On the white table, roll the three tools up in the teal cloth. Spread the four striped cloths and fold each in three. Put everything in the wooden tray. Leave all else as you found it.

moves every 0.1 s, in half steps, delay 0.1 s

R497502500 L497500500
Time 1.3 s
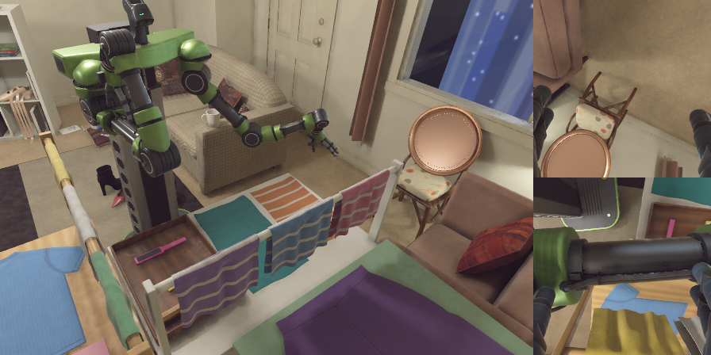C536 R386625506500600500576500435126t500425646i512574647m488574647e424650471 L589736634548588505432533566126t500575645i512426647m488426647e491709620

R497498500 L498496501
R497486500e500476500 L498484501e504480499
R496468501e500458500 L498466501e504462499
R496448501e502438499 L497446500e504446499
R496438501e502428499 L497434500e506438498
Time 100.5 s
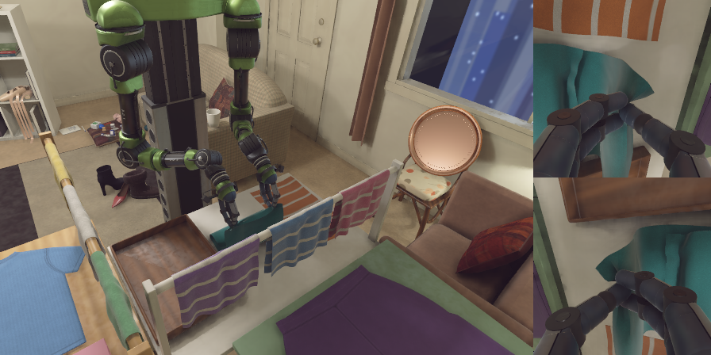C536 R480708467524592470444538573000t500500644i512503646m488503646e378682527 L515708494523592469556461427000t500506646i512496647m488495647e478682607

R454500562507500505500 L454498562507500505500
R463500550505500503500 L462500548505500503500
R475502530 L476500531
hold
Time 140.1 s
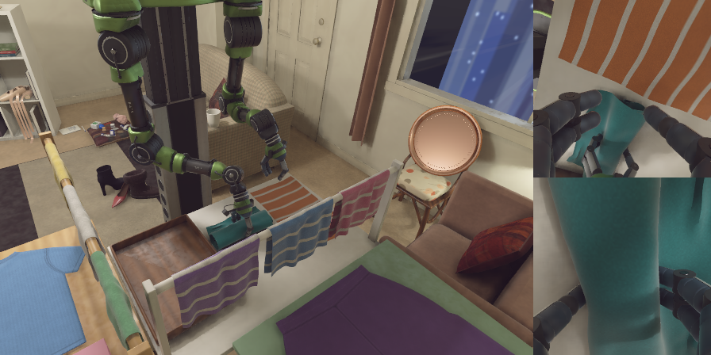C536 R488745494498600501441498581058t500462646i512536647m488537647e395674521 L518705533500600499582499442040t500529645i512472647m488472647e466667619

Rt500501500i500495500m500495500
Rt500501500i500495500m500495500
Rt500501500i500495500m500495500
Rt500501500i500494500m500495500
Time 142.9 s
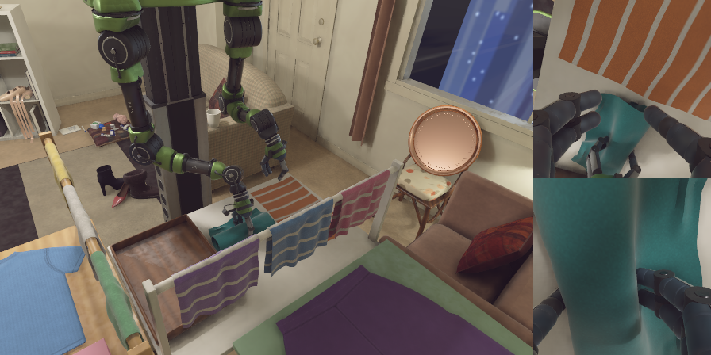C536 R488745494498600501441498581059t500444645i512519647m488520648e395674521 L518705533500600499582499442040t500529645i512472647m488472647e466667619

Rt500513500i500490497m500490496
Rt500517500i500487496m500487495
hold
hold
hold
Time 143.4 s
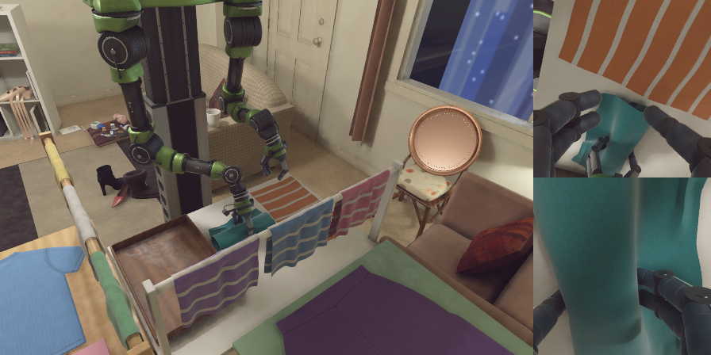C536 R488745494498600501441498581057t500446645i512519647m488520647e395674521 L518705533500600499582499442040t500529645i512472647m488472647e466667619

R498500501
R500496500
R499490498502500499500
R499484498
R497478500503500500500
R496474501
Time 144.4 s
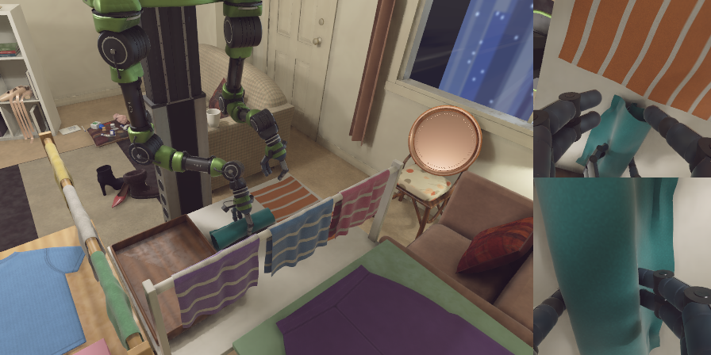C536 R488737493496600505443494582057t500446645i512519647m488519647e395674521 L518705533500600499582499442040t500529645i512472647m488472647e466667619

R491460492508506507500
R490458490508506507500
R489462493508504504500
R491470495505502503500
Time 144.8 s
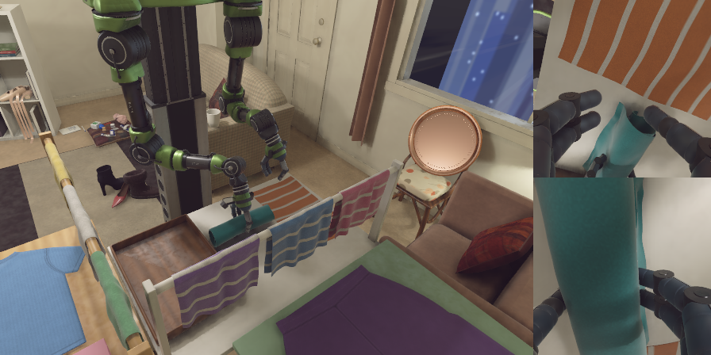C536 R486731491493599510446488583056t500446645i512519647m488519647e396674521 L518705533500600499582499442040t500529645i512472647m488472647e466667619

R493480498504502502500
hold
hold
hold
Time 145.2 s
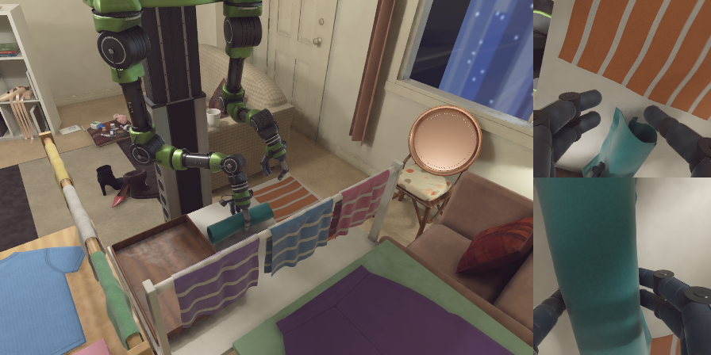C536 R486728491493599512446486583056t500446645i512519647m488519647e397674520 L518705533500600499582499442040t500529645i512472647m488472647e466667619

hold
hold
hold
Rm500487496
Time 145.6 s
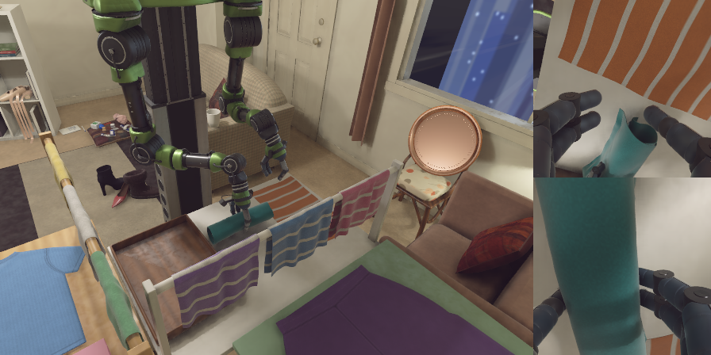C536 R486728491492599512446486583056t500446645i512519647m488519647e397674520 L518705533500600499582499442040t500529645i512472647m488472647e466667619

hold
hold
hold
hold
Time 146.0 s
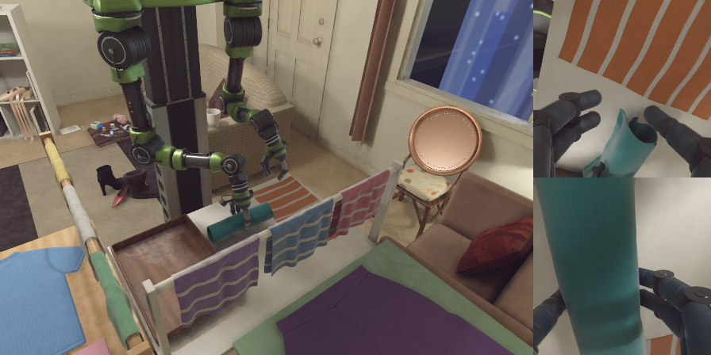C536 R486728491492599512446486583056t500446645i512519647m488519647e397674520 L518705533500600499582499442040t500529645i512472647m488472647e466667619

hold
hold
hold
hold
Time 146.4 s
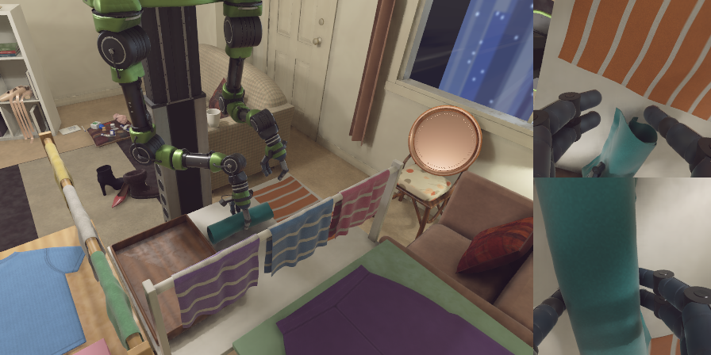C536 R486728491492599512446486583056t500446645i512519647m488519647e397674520 L518705533500600499582499442040t500529645i512472647m488472647e466667619

hold
hold
hold
hold
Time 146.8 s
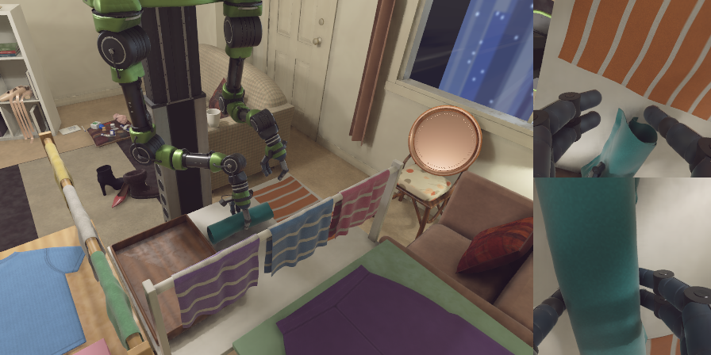C536 R486728491492599512446486583056t500446645i512519647m488519647e397674520 L518705533500600499582499442040t500529645i512472647m488472647e466667619

hold
hold
hold
hold
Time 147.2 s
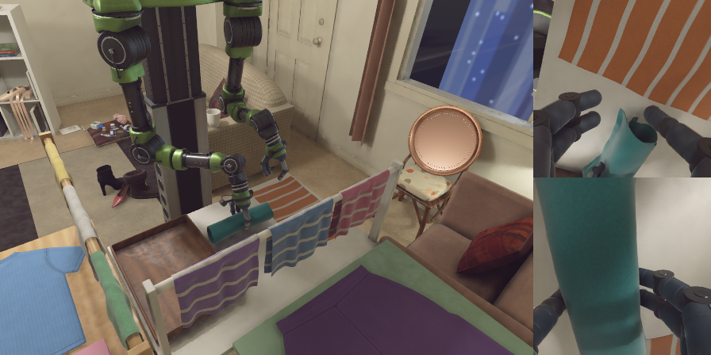C536 R486728491492599512446486583056t500446645i512519647m488519647e397674520 L518705533500600499582499442040t500529645i512472647m488472647e466667619

hold
hold
hold
hold
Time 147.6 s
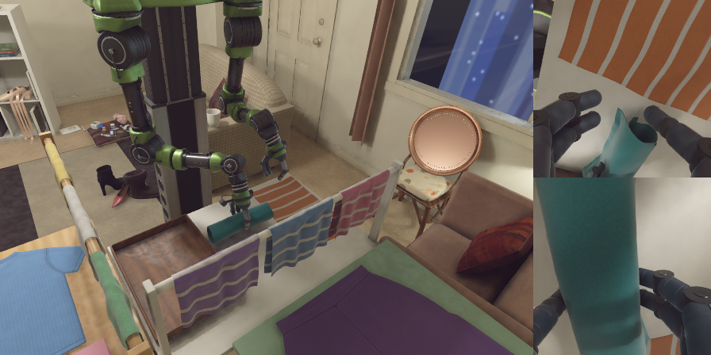C536 R486728491492599512446486583056t500446645i512519647m488519647e397674520 L518705533500600499582499442040t500529645i512472647m488472647e466667619

hold
hold
hold
hold
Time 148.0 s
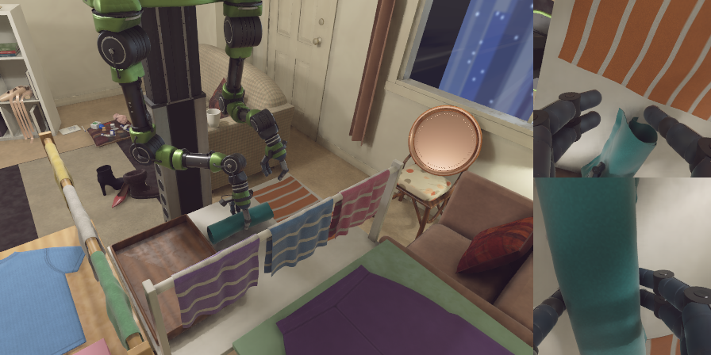C536 R486728491492599512446486583056t500446645i512519647m488519647e397674520 L518705533500600499582499442040t500529645i512472647m488472647e466667619

hold
hold
hold
hold
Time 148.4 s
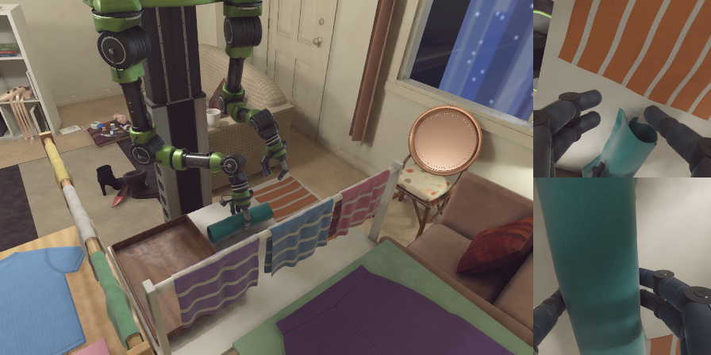C536 R486728491492599512446486583056t500446645i512519647m488519647e397674520 L518705533500600499582499442040t500529645i512472647m488472647e466667619

hold
hold
R495496497500506500500
R494490492503512500500
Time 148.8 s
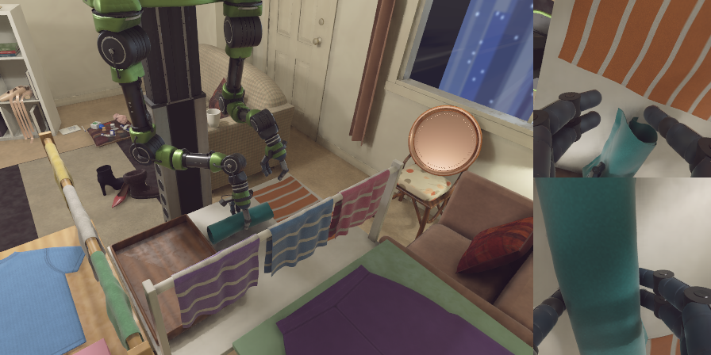C536 R485728491492599512447486584056t500446645i512519647m488519647e397674520 L518705533500600499582499442040t500529645i512472647m488472647e466667619

R488482484504522502500
R484476480507528502500
R481472477508532504500
R481472477510534503500
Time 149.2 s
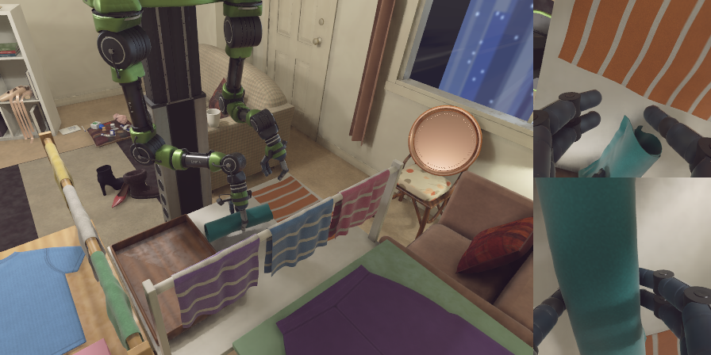C536 R483725488493598516459483589056t500446645i512519647m488519647e397674520 L518705533500600499582499442040t500529645i512472647m488472647e466667619

R481472477510536503500
R480474475508536504500
R480478475508536504500
R479480473508536504500
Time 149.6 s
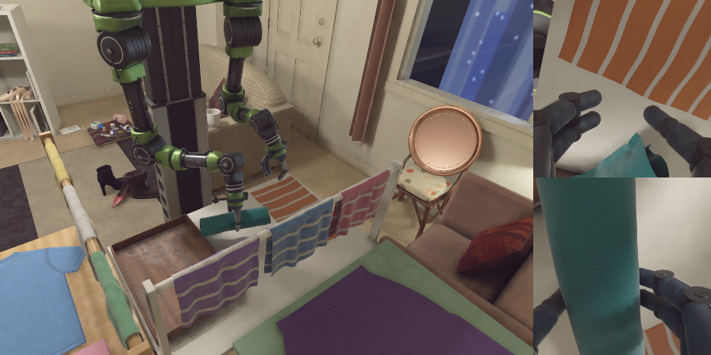C536 R481721484496597522477477595056t500446645i512519647m488519647e399674519 L518705533500600499582499442040t500529645i512472647m488472647e466667619

R480484475510536503500
R479488473510536503500
R479490473508536501500
R479492473506534501500
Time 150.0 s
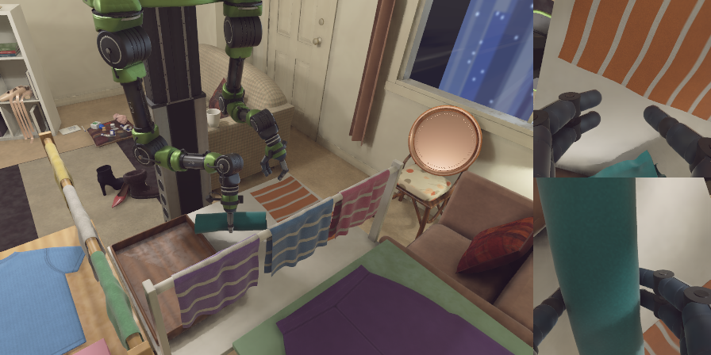C536 R478718480500596528497472596056t500446645i512519647m488519647e400673518 L518705532500600499582499442040t500529645i512472647m488472647e466667619

R479492473504536499500
R479494473506536498500
R479494473506536498500
R479494473507536499500
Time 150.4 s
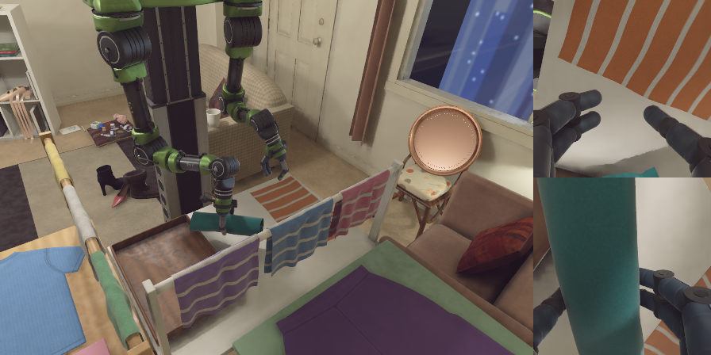C536 R475717476507595531516468594056t500446645i512519647m488519647e400673518 L518705533500600499582499442040t500529645i512472647m488472647e466667619

R479496473507536499500
R479496473506536498500
R479496473506536498500
R480496472506536498500
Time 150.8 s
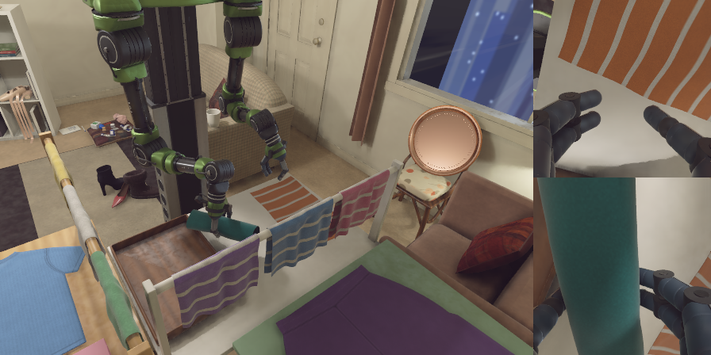C536 R472717471514593533534464587056t500446645i512519647m488519647e400673517 L518705532500600499582499442040t500529645i512472647m488472647e466667619

R479498471506536498500
R479498471506536498500
R479500471506536498500
R479500471506536498500
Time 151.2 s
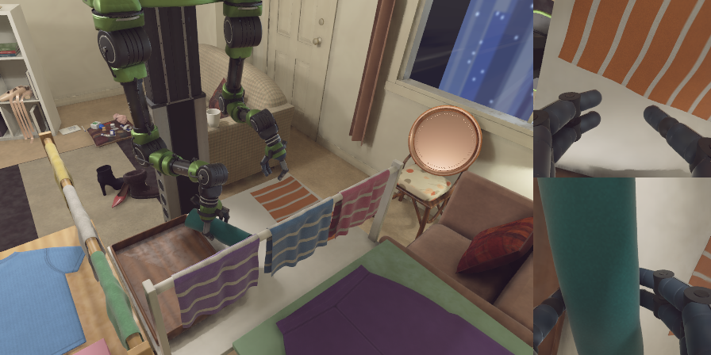C536 R469716467522592533550461577056t500446645i512519647m488519647e400673516 L518705532500600499582499442040t500529645i512472647m488472647e466667619

R479500471503536498500
R479500471503536498500
R479500471502536496500
R478500469502536496500
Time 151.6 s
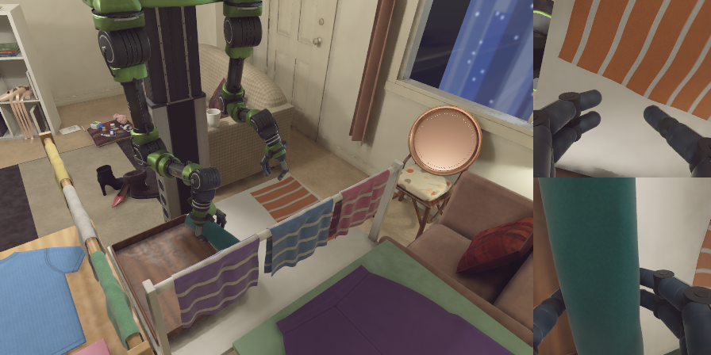C536 R466716461530591529563458565056t500446645i512519647m488519647e399673516 L518705532500600499582499442040t500529645i512472647m488472647e466667619

R480502468502536496500
R480502468500536497500
R484502477502526499500
hold
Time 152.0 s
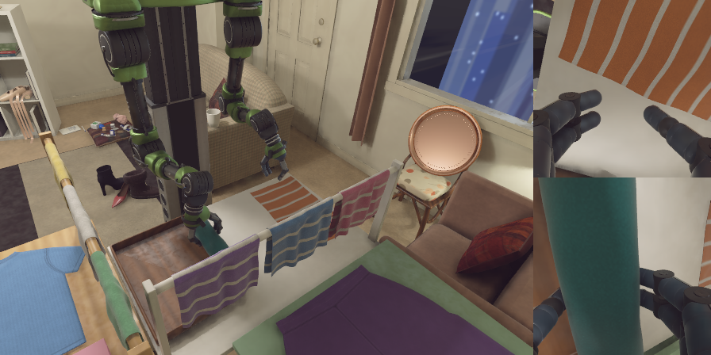C536 R463716456537590524574456551056t500446645i512519647m488519647e399673515 L518705532500600499582499442040t500529645i512472647m488472647e466667619

hold
Rt500516501
hold
hold
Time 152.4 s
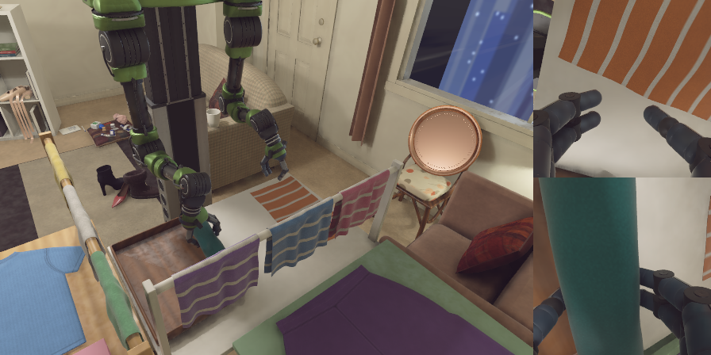C536 R463716456537590524575456549056t500445645i512519647m488518647e399673515 L518705532500600499582499442040t500529645i512472647m488472647e466667619

R493500491499512498500
R488500479500524497500t500517500
R482502471502532496500
R481502467502536496500
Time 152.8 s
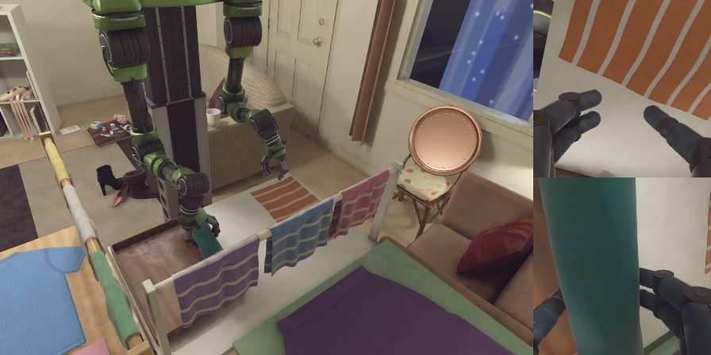C536 R462716453540589520579455542056t500446645i512519647m488518647e399673515 L518705532500600499582499442040t500529645i512472647m488472647e466667619

R481502467502536496500
R481502467502538496500
R481502467502536496500
R481504469500536497500
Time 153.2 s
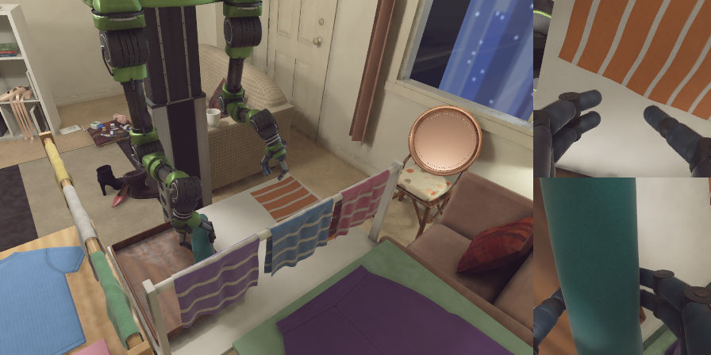C536 R459717447546588512584452525056t500446645i512519647m488518647e399673514 L518705532500600499582499442040t500529645i512472647m488472647e466667619

R481504469500536497500
R482504471500538497500
R484502470503538498500
R484502470502538499500
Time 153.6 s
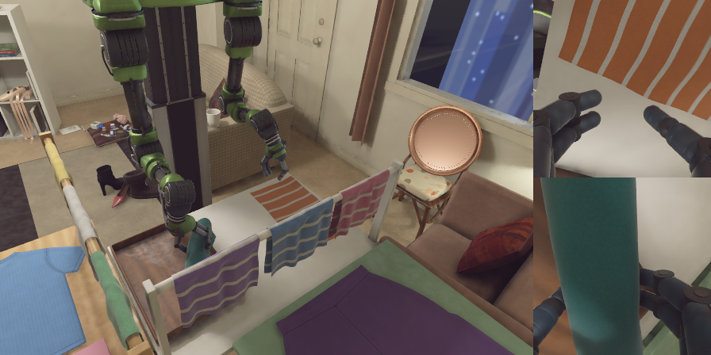C536 R456717442549587503587451507056t500446645i512519647m488518647e398673513 L518705532500600499582499442040t500529645i512472647m488472647e466667619

R484504470502536499500
R486504473500536500500
R486504473501536502500
R486504473501538502500
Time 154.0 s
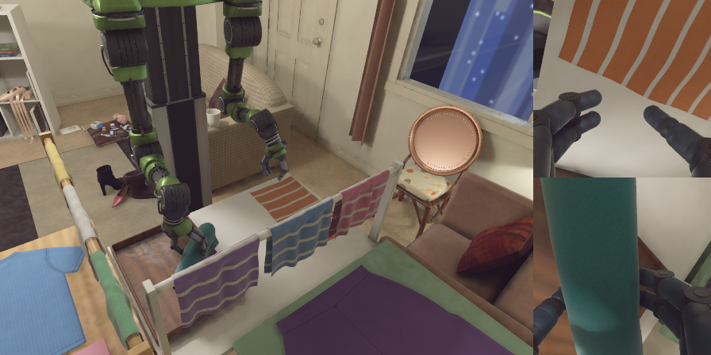C536 R454718437549587494586451489056t500446645i512519647m488518647e399673512 L518705532500600499582499442040t500529645i512472647m488472647e466667619

R486506473501538502500
R486506473501538502500
R487508474500536503500
R487508474500536503500
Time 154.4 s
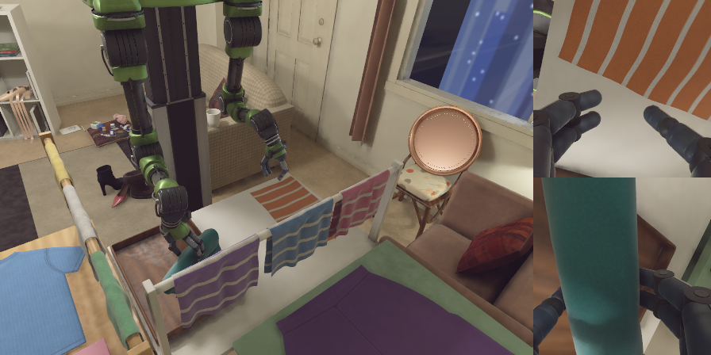C536 R452719432546588485582452471056t500446645i512519647m488518647e400673510 L518705532500600499582499442040t500529645i512472647m488472647e466667619

R487510474500536503500
R489508473501538502500
R490510475501538502500
R490510475501538502500
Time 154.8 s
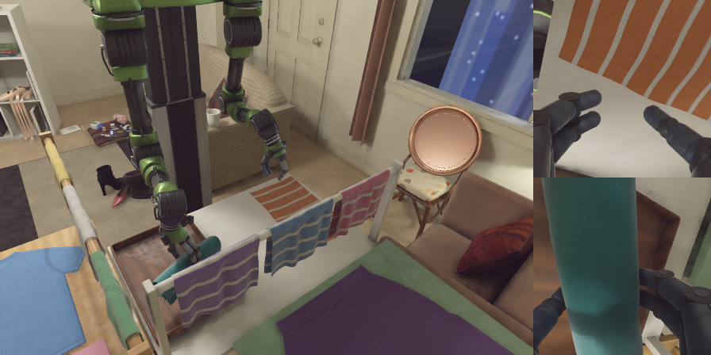C536 R450720427541588476575453454056t500446645i512519647m488518647e400673508 L518705532500600499582499442040t500529645i512472647m488472647e466667619

R489510476501536502500
R489512476501536502500
R490512475501536502500
R491512476501536502500
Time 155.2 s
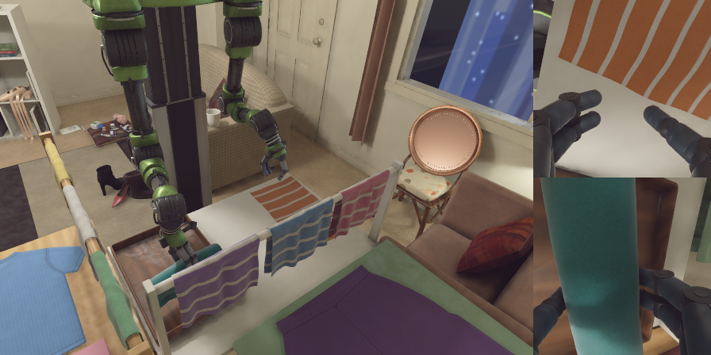C536 R449722423534589469565454440056t500446645i512519647m488518647e401672506 L518705532500600499582499442040t500529645i512472647m488472647e466667619

R492510481501532502500
R493508485501526502500
hold
hold
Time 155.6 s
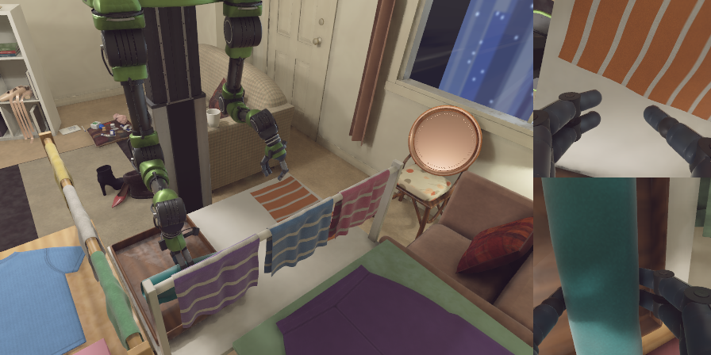C536 R448724420528589465555455430056t500446645i512519647m488518647e402672504 L518705532500600499582499442040t500529645i512472647m488472647e466667619

hold
hold
hold
hold
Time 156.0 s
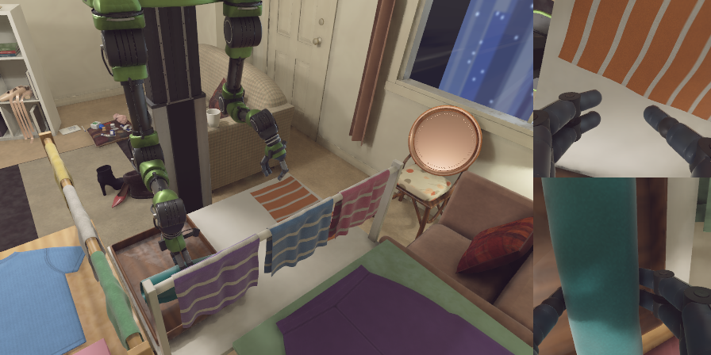C536 R447724419528589465555455429056t500446645i512519647m488518647e402672504 L518705532500600499582499442040t500529645i512472647m488472647e466667619

hold
hold
hold
hold
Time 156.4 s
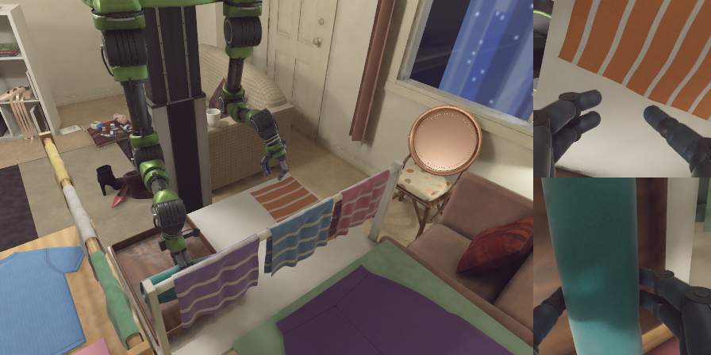C536 R448724419528589465555455429056t500446645i512519647m488518647e402672504 L518705532500600499582499442040t500529645i512472647m488472647e466667619

hold
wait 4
R498508501
R500518500501500502500
R500530500
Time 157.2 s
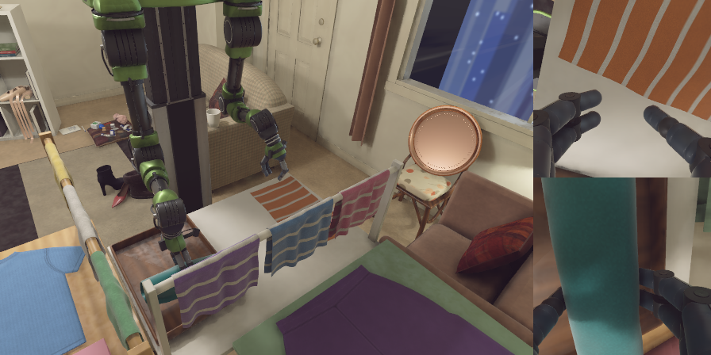C536 R447724419528589465555455429056t500446645i512519647m488518647e402672504 L518705532500600499582499442040t500529645i512472647m488472647e466667619

R502538499502500503500
R500542500505500503500
R502540499
R502534499505500503500
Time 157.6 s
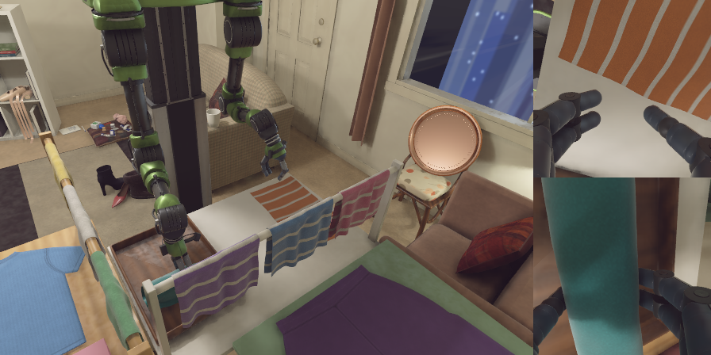C536 R448730419526590466555457429056t500446645i512519647m488518647e403671502 L518705532500600499582499442040t500529645i512472647m488472647e466667619

R503526498
R506518495504500505500
R507512492
R510508487505500503500
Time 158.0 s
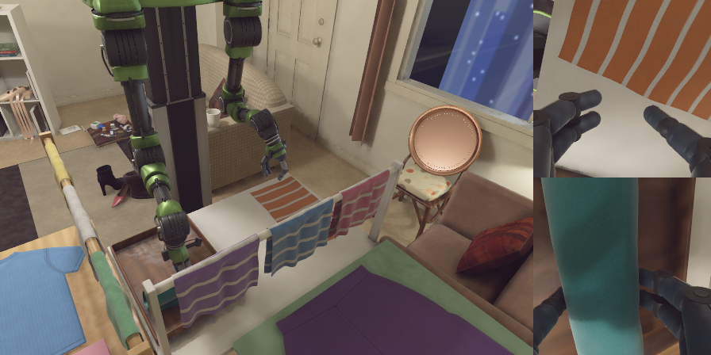C536 R448734418525592468556460428056t500446645i512519647m488518647e405670499 L518705532500600499582499442040t500529645i512472647m488472647e466667619

R513506484
R515504480504500502500
R516506482505500503500
R515506480
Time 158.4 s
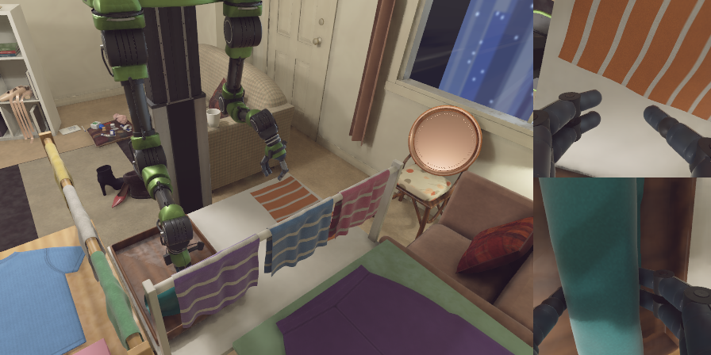C536 R450736416523593470557462427056t500446645i512519647m488518647e408669494 L518705532500600499582499442040t500529645i512472647m488472647e466667619

R515506483505500503500
R514508482507500505500
R515508483507500505500
R514508482508500507500
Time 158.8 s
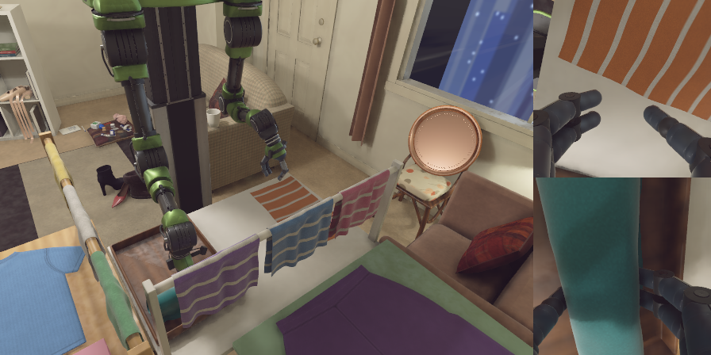C536 R453737413521594473558466426056t500446645i512519647m488518647e411666489 L518705532500600499582499442040t500529645i512472647m488472647e466667619

R514508482507500505500
R512508483508500507500
R513508484508500507500
R513508484508500507500
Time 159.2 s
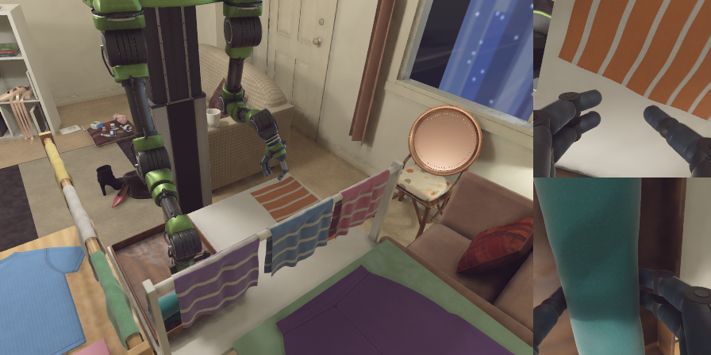C536 R455738410518596477559471424056t500446645i512519647m488518647e415663482 L518705532500600499582499442040t500529645i512472647m488472647e466667619

R512508486508500507500
R510508487507500505500
R510508487507500505500
R508510488508502507500
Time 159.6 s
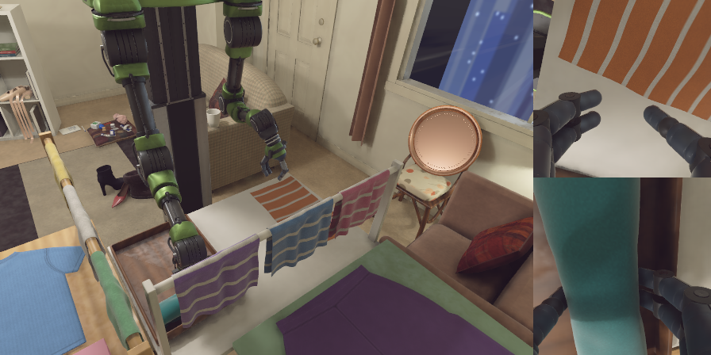C536 R457740407515597481560476423056t500446645i512519647m488519647e419658476 L518705532500600499582499442040t500529645i512472647m488472647e466667619

R508510488508502507500
R507508492507500505500
R505506493505500503500
R503504498
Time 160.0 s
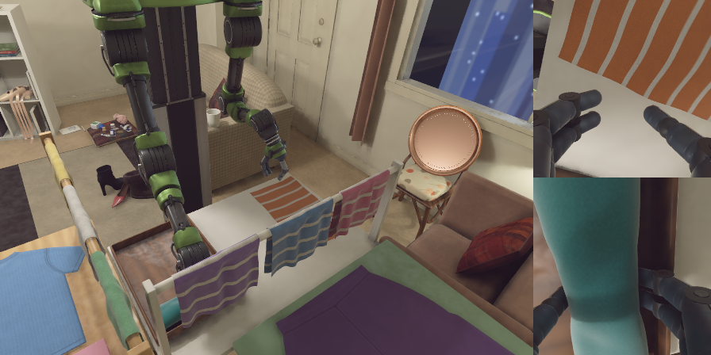C536 R458741406512598485560481422056t500446645i512519647m488519647e423653470 L518705532500600499582499442040t500529645i512472647m488472647e466667619

R502502499501500502500
hold
hold
hold
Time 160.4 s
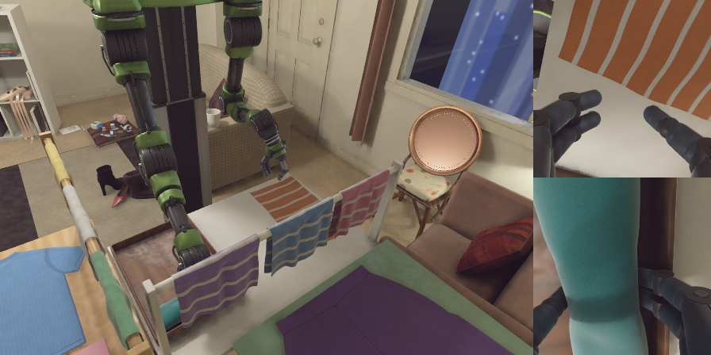C536 R458741405511598487560483422056t500446645i512519647m488519647e423652469 L518705532500600499582499442040t500529645i512472647m488472647e466667619

hold
hold
R500502500
hold
hold
R500502500
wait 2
R498504501
R498504504i500494497m500495497
R497504505i500508499m500508499
R495504507t500515500i500518499m500518499
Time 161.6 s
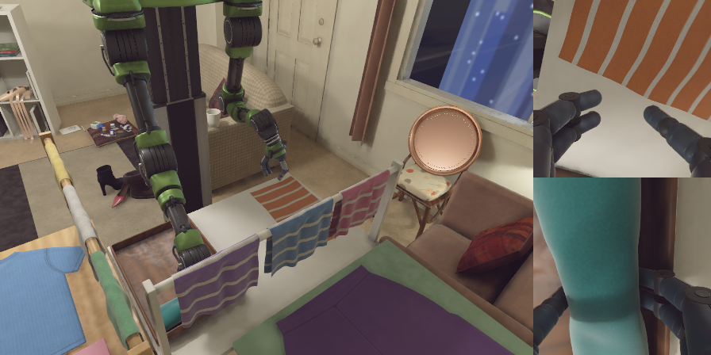C536 R458741406511599487560483422057t500449645i512523647m488523647e423652469 L518705532500600499582499442040t500529645i512472647m488472647e466667619

R493504508t500513500i500517499m500517499
R493504508i500514499m500514499
R493502508t500505500i500512499m500512499
R495502507t500501500i500511499m500511499
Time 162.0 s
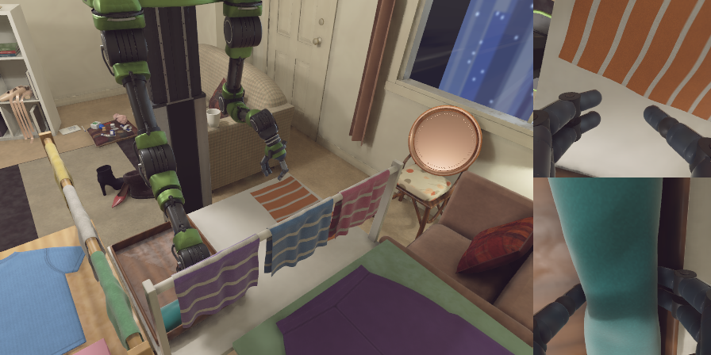C536 R457742407511598486560483422061t500461645i512539646m488539646e422654471 L518705533500600499582499442040t500529645i512472647m488472647e466667619

R493502508t500499500i500509500m500509499
R493502508t500495500i500508500m500508500
R493500508
R495500507t500495500i500506500m500506500
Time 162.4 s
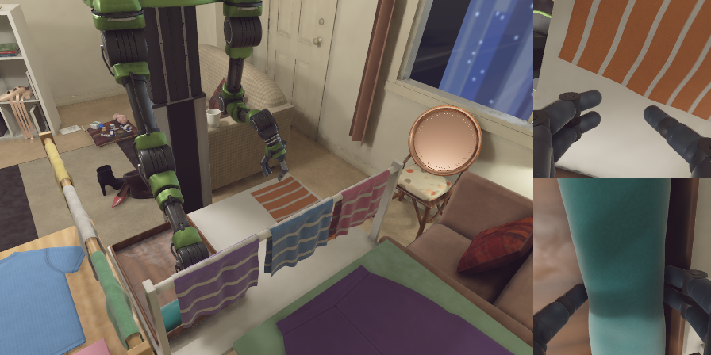C536 R456742408511598486560483422072t500458645i512547646m488547646e421656473 L518705532500600499582499442040t500529645i512472647m488472647e466667619

R495502507i500504500m500504500
R497502505t500496500i500500501m500500501
R497502505i500497501m500497501
R497500505t500496500i500498500m500498500
